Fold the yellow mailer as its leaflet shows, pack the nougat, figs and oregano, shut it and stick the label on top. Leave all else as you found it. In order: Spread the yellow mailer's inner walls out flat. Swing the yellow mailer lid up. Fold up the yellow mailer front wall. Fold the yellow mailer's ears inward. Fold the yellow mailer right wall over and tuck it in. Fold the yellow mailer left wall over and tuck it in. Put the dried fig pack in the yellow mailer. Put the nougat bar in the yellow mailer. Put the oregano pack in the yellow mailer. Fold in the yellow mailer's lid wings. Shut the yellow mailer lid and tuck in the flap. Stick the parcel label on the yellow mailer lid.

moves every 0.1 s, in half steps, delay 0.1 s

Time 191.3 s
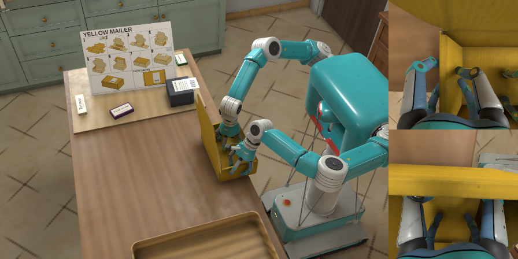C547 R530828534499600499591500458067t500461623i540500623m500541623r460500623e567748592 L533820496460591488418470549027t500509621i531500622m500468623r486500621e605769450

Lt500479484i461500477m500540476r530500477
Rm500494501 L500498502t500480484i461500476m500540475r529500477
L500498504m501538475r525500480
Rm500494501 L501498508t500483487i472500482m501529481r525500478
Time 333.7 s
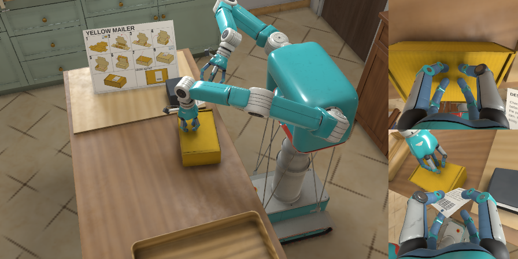C547 R510787591457569442513568572047t500470623i529500623m500530623r472500623e534757695 L489809542505600500421503562029t500522623i520500623m500480623r480500623e552747512

R486480589512530471500 Lt500504502i504500501
R487480583510528475500r499500500
R493486553507518484500
L502506500
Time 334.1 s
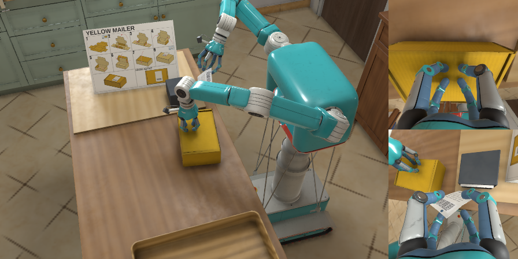C547 R507784608461580455538558572047t500470623i529500623m500530623r470500623e543755702 L489809542504600500421503562028t500521623i521500624m500480623r480500623e552747512

Lt500504501
hold
Lt500503501i503500500
hold
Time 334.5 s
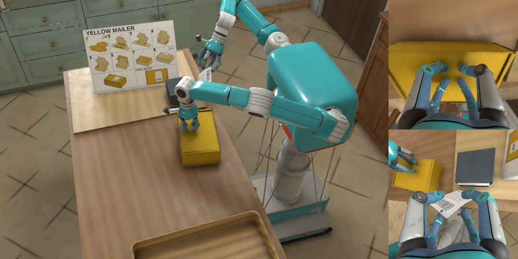C547 R507784608461581456538558572047t500470623i529500623m500530623r470500623e543755702 L489809542504600500421503562028t500522623i521500623m500480623r480500623e552747512

R500498500
R498500500e504494500 Li501500500
hold
Li500500501
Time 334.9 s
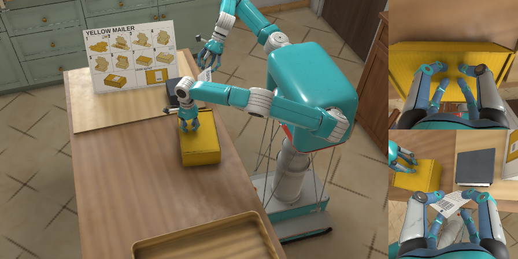C547 R507784608461581456538558572047t500470623i529500623m500530623r470500623e543754702 L489809542504600500421503562028t500522623i523500623m500480623r480500623e552747512

Lt500502501
Li499500501
R500492496 L502496500t500496500i495500500m500505500r505500500
R501482488 L502480500t500495500i494500500
